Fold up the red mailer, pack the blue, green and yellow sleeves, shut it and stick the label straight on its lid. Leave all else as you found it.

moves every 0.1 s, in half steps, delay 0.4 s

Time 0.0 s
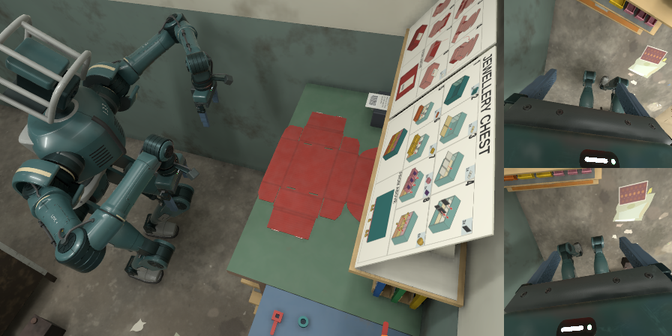C554 R423728395499600500479500402110e384683332 L443727475500600500479500402110e416683545

hold
R500496500 L500496500
R500488500e500488500 L500488500e500488500
R500476500e500474500 L500476500e500474500
R500466500e500464500 L500466500e500464500
R500456500e500460500 L500456500e500460500
R500448500e500456500 L500450500e501456498
R500450500e500454500 L500452500e500454500
R500456500e500454500 L500454500e500454500
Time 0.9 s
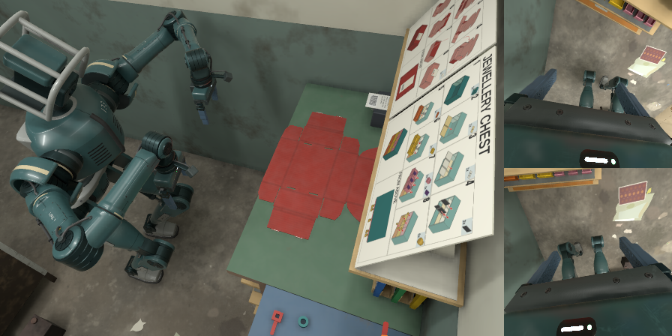C554 R423723395499600500479500402110e384679332 L443722475500600500479500402110e416678545

R500456500e500454500 L500454500e500454500
R500456500e500456500 L500456500e500456500
R500456500e500458500 L500458500e500458500
R500458500e500458500 L500458500e500460500
R500460500e500458500 L500458500e500458500
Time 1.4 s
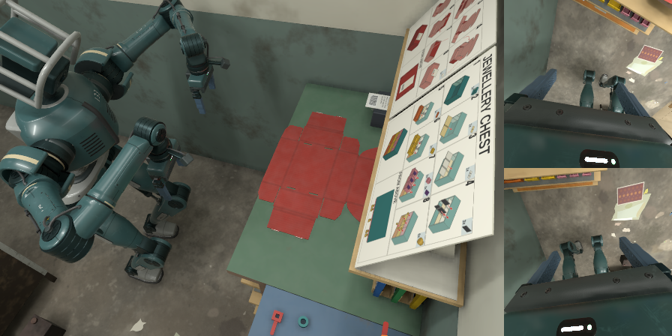C554 R423710395499600500479500402110e384666332 L443709475500600500479500402110e416666545

R500458500e500458500 L500456500e500456500
R500458500e500458500 L500458500e500458500
R500460500e500460500 L500460500e500460500
R500462500e500460500 L500462500e500460500
R500460500e500460500 L500460500e500460500
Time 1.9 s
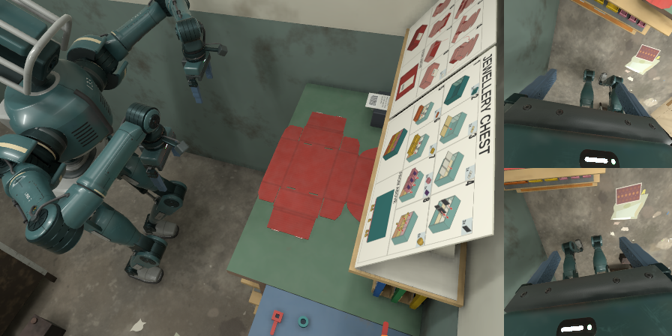C554 R423698395499600500479500402110e384654332 L443697475500600500479500402110e416654545

R500462500e500460500 L500462500e500460500
R500468500e500462500 L500468500e500462500
R500480500e501472498 L500480500e501470503
R500490500 L500492500
hold
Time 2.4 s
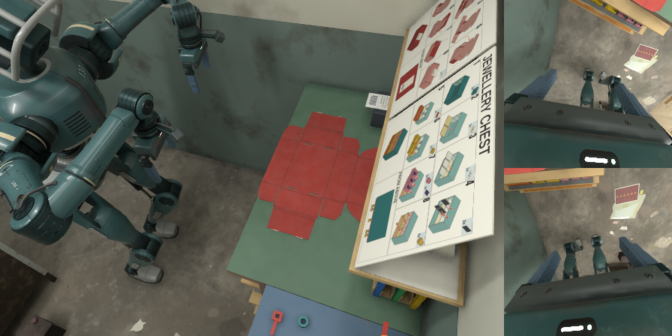C554 R423687395499600500479500402110e384643332 L443686475500600500479500402110e416643545

hold
hold
hold
L500498500
hold
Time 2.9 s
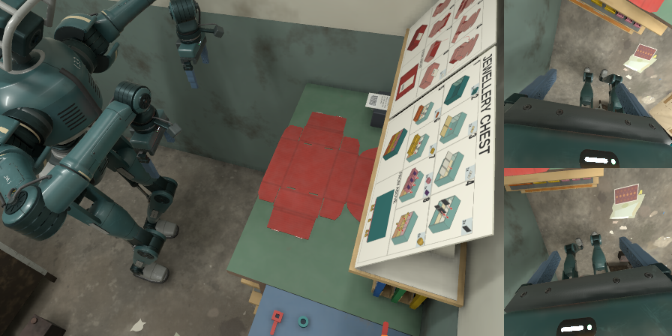C554 R423684395499600500479500402110e384640331 L443683475500600500479500402110e416639545

L501504498500502500500
L503510495501504498500
L503514490501506498500e509514491
L505518487499510497500e513528493
L506524485500512496500e515530490
L505530482500512496500e516532488
L505534478500514496500e518538485
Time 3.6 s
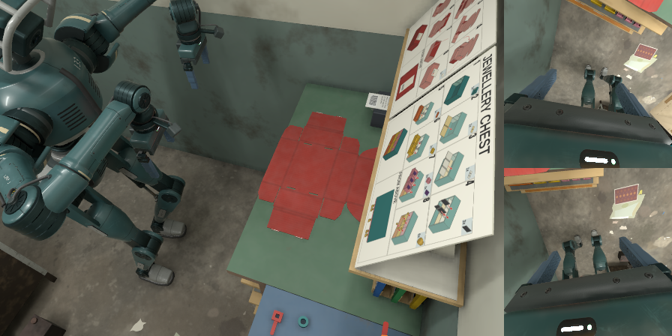C554 R423684395499600500479500402110e384640332 L443685475501600501477501403110e417640544

L506536473498514495500e517544486
L504538472497516494500e516552484
L505542471495516493500e516560484
Re500500500 L504544468495516493500e512564484
L502546467492516493500e506566485
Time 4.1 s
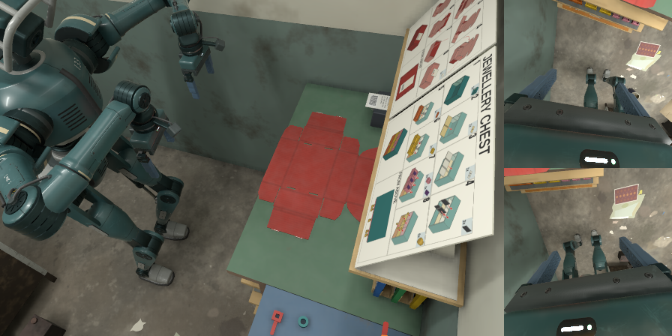C554 R423684395499600500479500402110e384640332 L445692469505600500465502406110e422650540

L500546468491512492500e501572487
L500546468490510494500e496580482
L499546469490510494500e490582485
L499546474488506493500e482582488
L498546478488504493500e475584488
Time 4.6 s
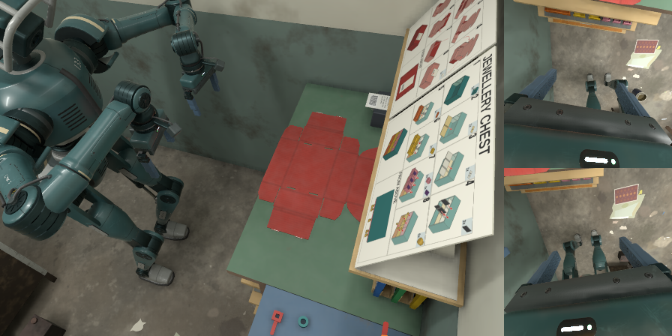C554 R423684395499600500479500402110e384640332 L446704461511599493452499412110e424668536

L498544483488500493500e467584489
L499544490490496494500e461580492
L499544497491494495500e456576493
L497544505491492495500e448572494
L496544511493490496500e446568495
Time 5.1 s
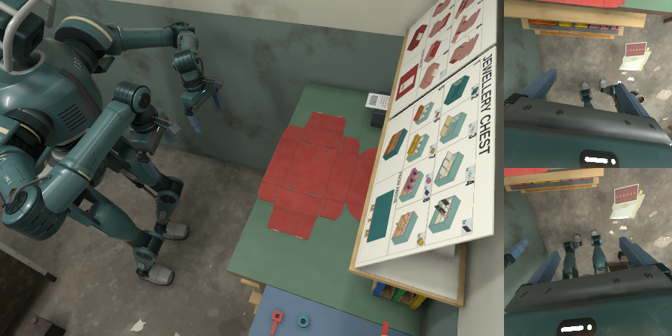C554 R423684395499600500479500402110e384640332 L445717453516597482446493416110e419691532

L497544517495488497500e443562496
L497542521497486498500e443554496
L496540528499486497500e444546498
L494538531501486498500e445540499
L493536533503486499500e448534499
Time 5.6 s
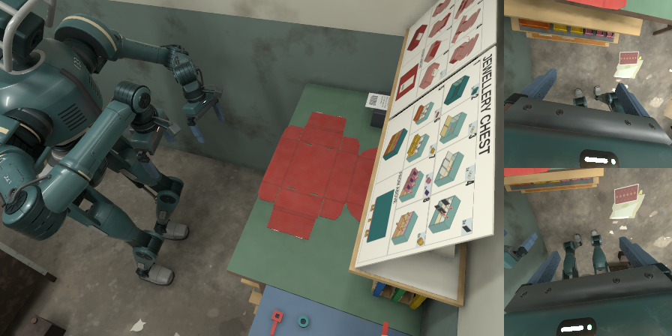C554 R423684395499600500479500402110e384640332 L444729454521595475452488413110e405710530

L491534532504488500500e451528498
L491530532504488500500e456522501
L493526528503490502500e463518500
L494520524502492501500e470514500
L493514517502494501500e477510501
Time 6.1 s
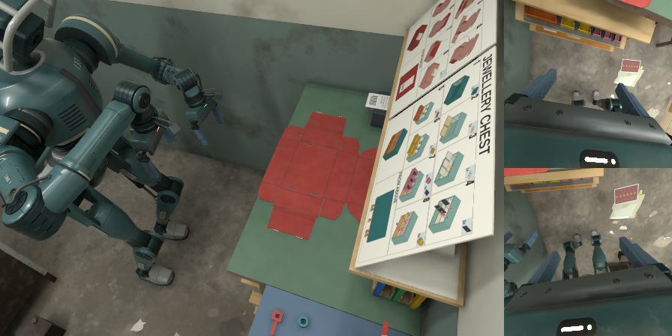C554 R423684395499600500479500402110e384640332 L443739462526594478464489407110e390721530

L496510511503496499500e487504499
hold
hold
hold
hold
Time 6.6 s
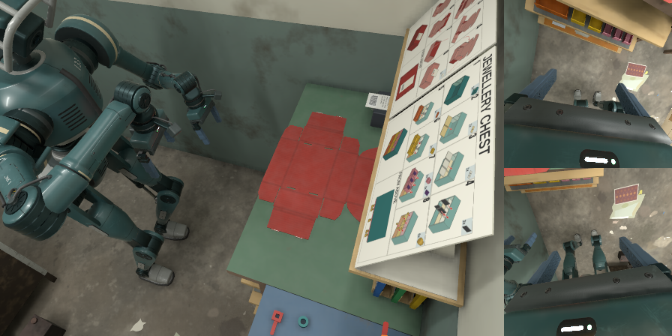C554 R423684395499600500479500402110e384640332 L441745469526595483471491405110e382724530

R499502506503502502500
R498504515508504502500
R497506526514508503500
R493508537520512505500
R490508547526514507500e501510498
R488506558531518510500
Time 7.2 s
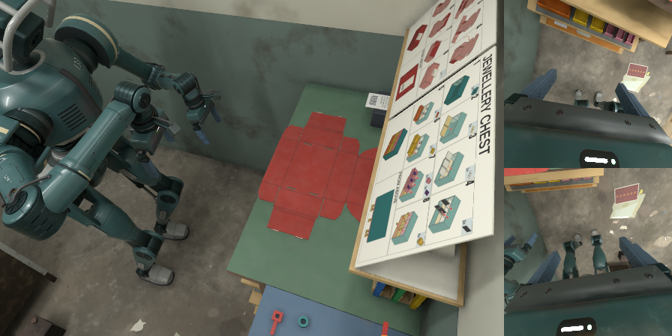C554 R423684396498600502478502403110e384640332 L441745469527595483471491405110e382724530

R487502568536524513500
R486498575540528518500
R485490581546530524500e502528497
R485478583550536530500
R488466583551540535500
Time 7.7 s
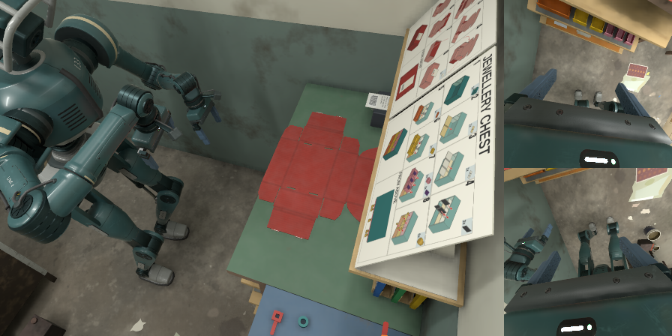C554 R420686408493597525463521409110e385645331 L441745469527595483471491405110e382724530

R493454583554544542500
R500442578559546551500
R510432568560548561500
R524426555560550568500
R538424539561550575500
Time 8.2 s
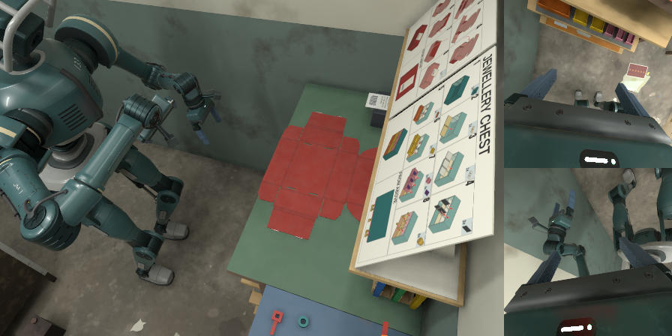C554 R417680431486572568428540443110e386654330 L441745469527595483471491405110e382724530

R551426524561548580500
R565432507561546587500
R579446489562544594500
R589466472564544598500
R592488458566542599500
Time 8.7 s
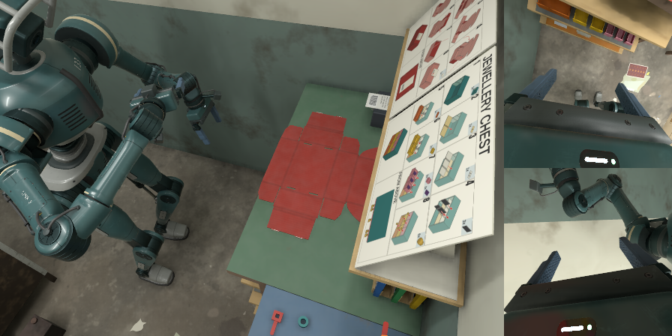C554 R423661446498518598400498499110e384667330 L441745469527595483471491405110e382724530

R595512445565540601500
R592538437565538601500
R585562430566540599500e483548506
R571586427564540598500
R554606427564542595500
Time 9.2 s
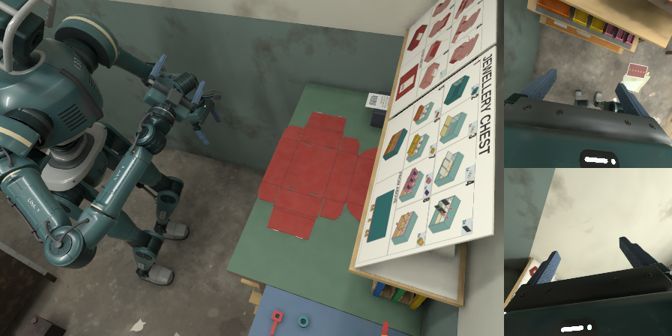C554 R446652439544478587446416506110e381680330 L441745469527595483471491405110e382724530

R536624428561544591500e479544509
R515636433556544589500e478536506
R497640436552546584500e477536508
R476640445547546579500e476536510
R458634452540546575500e477532508
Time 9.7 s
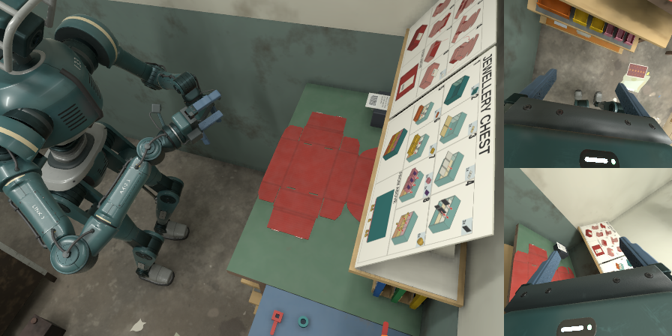C554 R465674420586498552527416453110e376693332 L441745469527595483471491405110e382724530

R444628457533546571500e477530508
R435614464528544564500e480526507
R428602469522542558500
R423588473517538555500
R423574478513534551500
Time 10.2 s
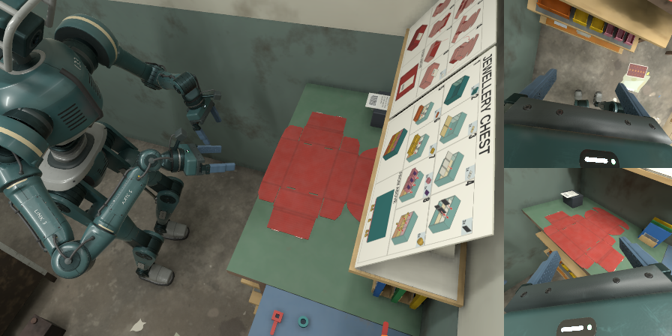C554 R459711405584550523539477411110e369702334 L441745469527595483471491405110e382724530

R427562482510530544500
R435548484507528536500
R442538488503524531500
R450530491501518526500
R463522493501512519500
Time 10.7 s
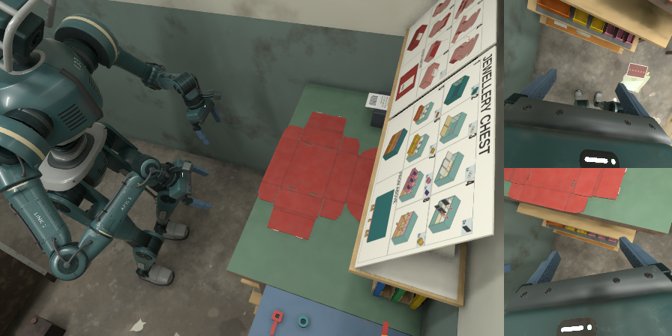C554 R439736398554584510507507400110e363708336 L441745469527595483471491405110e382724530

R473514494499508513500
R486508497500506509500
hold
R500500500
hold
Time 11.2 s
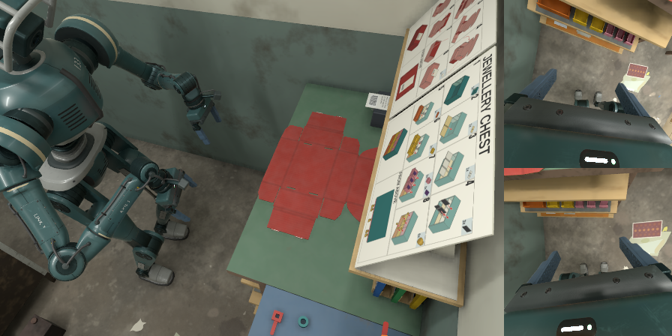C554 R425745395533594504487509401110e361710337 L441745469527595483471491405110e382724530

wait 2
B504503499
B512508496
B520515493
B528520491
B535525489
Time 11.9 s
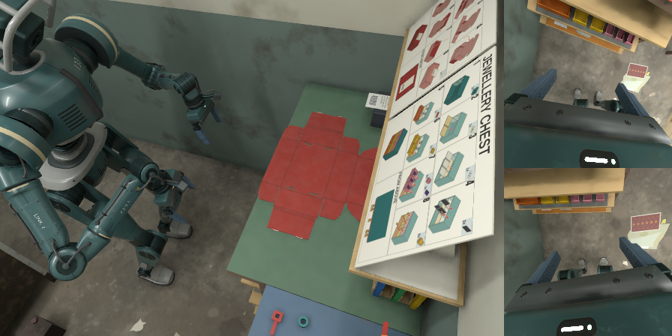C554 R424745395531595504485509402110e361711337 L441745469527595484471492405110e383724530

B540528487
B545531485
B548533484
B549535484
B549535484
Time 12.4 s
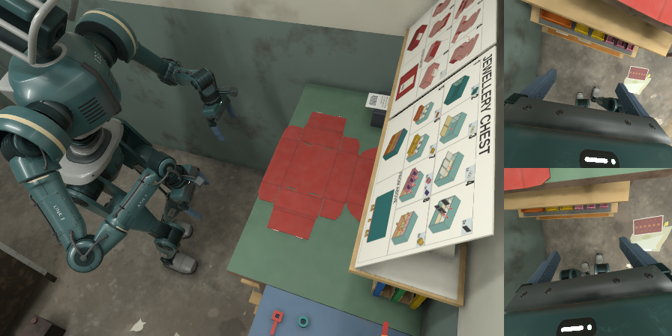C554 R441745399531595502481509402110e375711343 L460745473526595483468492406110e404724536

B547533485
B544530486
B540528487
B534524488
B527519491
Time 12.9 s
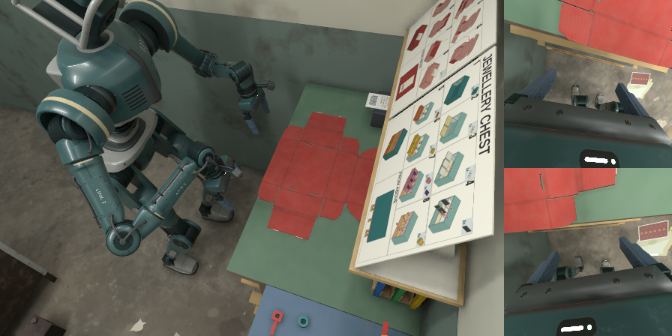C554 R468745405531595500475508403110e399711353 L492745477525595481462491408110e440724543

B519514494
L496498500500500500500 B512509496
hold
hold
L498498499
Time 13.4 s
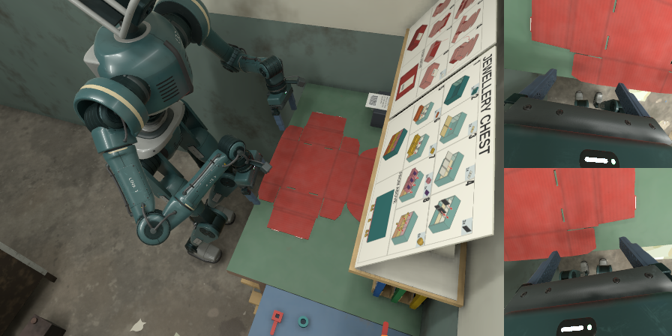C554 R486745407531595499472509404110e415711358 L513745479524595480459491409110e463724547

hold
hold
R498522495503500511460 L500522496505502512460
R497546489506498522460 L500546491511502522460
R499556493509498528460 L501556489511502525460
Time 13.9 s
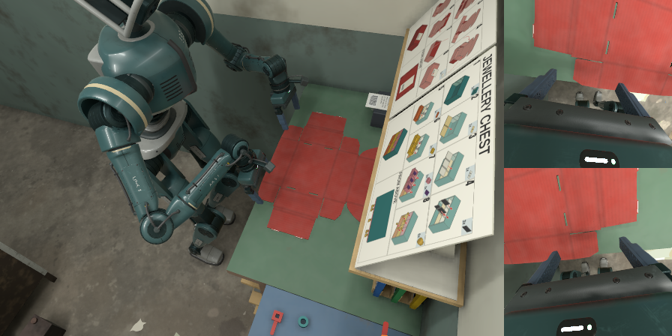C554 R487745407531595499471509405110e416711359 L514745479524595480458491409110e464724547

R499552497509498525500 L501550494511502525460
R498530499506498515500 L498528499507502516465
R498510499502500505460 L497510501
R498500499499500502463
hold
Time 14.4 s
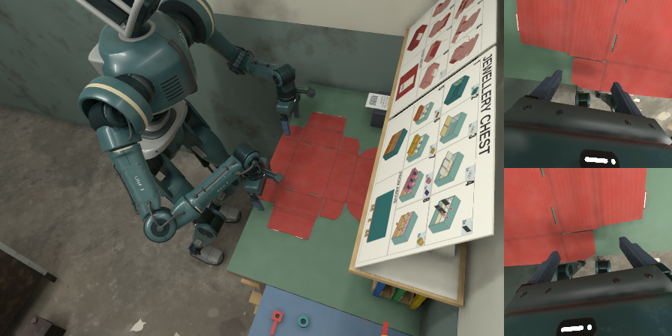C554 R487756406513599505471509405102e418712361 L514756477507599488459491409083e468725541

hold
hold
hold
hold
R504510505503500504500 L509510505502502505500
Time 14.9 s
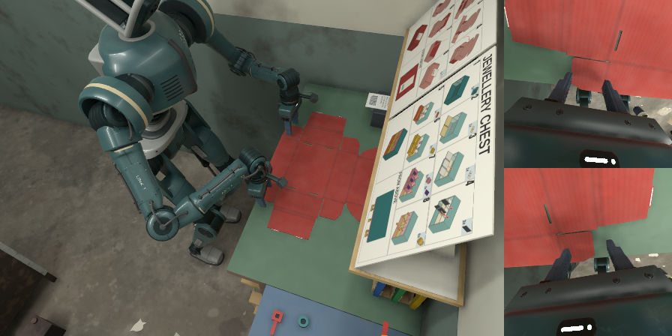C554 R486757406510599506471509405057e419712361 L514757477504599489458492410057e468725540

R509530512504500514500 L521528512506504515500
R511536513503500515500 L523532513506504515500
R507520508 L512520507
R503512504 L502510501
R503508504503500499500 L502508501
R503504506 L499506497
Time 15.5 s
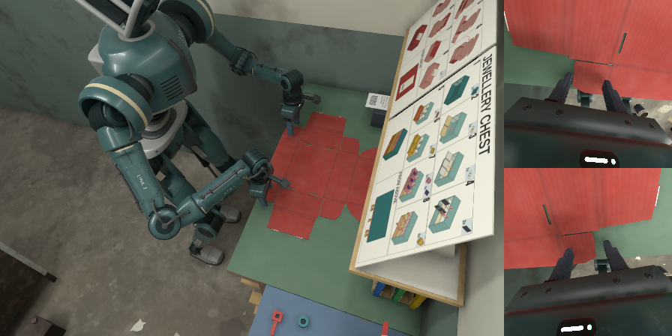C554 R488761407504600507471508405056e422713365 L517761479498600492457491410057e471724539

R507504513 L499506490
R510502519 L495504484
R509502521 L494502478
R506502515 L492502482
hold
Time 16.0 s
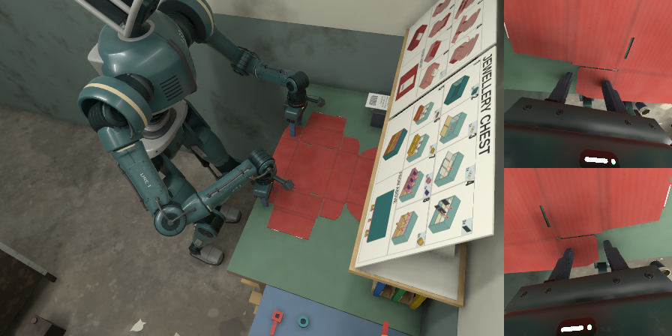C554 R488762408502600507470507405057e424713366 L517762479497600493457492410057e472724538

L494502490
hold
hold
R503500511500500484500 L494502490491502488500
R503498511494500469500 L496502491484500475500
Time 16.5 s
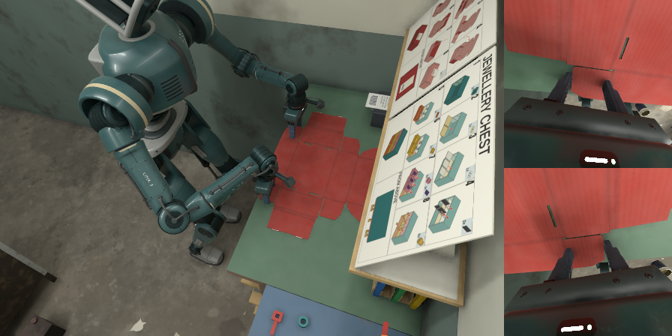C554 R489762410502600506470507405057e425714367 L517762477497600494458493410058e472724537

R503498511494500462500 L496500491481498469500
R505498512494502465500 L494500490480498470500
R505498512498508478500 L494500490487492482500
R507500513503514490500 L497502489492486493500
R509500509504516497500 L501502487495484502500
R509498508504516497500 L501500487496484503500
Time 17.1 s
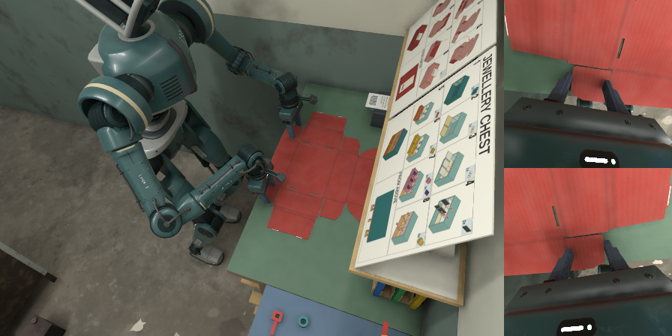C554 R489761410525597498469506405057e418715365 L517761477519597484457493410058e464726545

R509490509 L498492487
R507478513 L494480485495498502500
R506466517505500496500 L492468482494500499500
R508460523503500495500 L490462476
R508460530503498495500 L486462472494504499500
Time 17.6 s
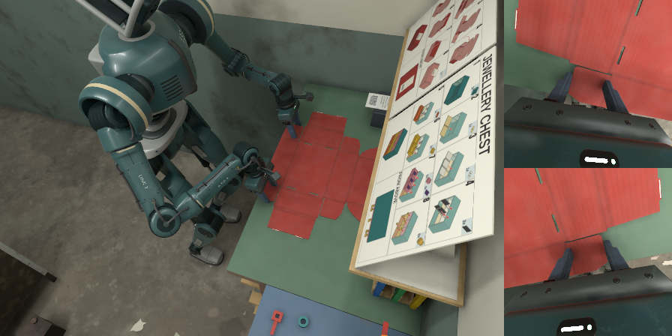C554 R491761410527596494457506410057e418717367 L518761477524596486470494405058e462727543

R510466535505494496500 L485466466493506501500
R512474544510490494500 L480476459487510502500
R511482545515490490490 L476484457483510502489
R514488545514494487500 L476490457481506501500
R513494542512498486485e501506510 L481494460482502499484
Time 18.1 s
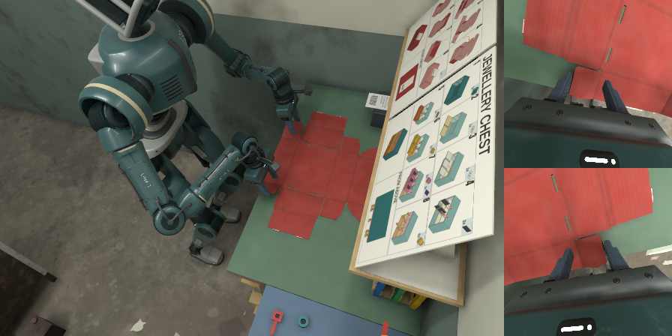C554 R492751414530595494459508409056e422716368 L516751472525595483468492406057e465727540

R515502538513500489500 L484500463484500500500
R514508536513500493494 L486508464485500503495
R512518532512500495500 L486518467485500506500
R512524532513500493500 L488526468487500507500
R509528525515500494500 L491528475488500505500
